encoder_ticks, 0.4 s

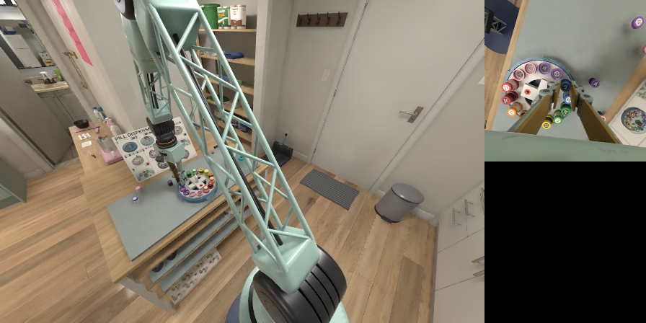R joints 4 38 112 0 30 -112, 736 -46 94, 0 0 -100, 95 32 0, 25. Torso joints 166. Base. Camera 41 150 746, 55 -54 -64, -70 -71 0
2089,2480,3325,2043,2388,774,25,166,0,0,2048

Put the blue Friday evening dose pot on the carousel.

2091,2482,3328,2051,2379,764,36,166,0,0,2048
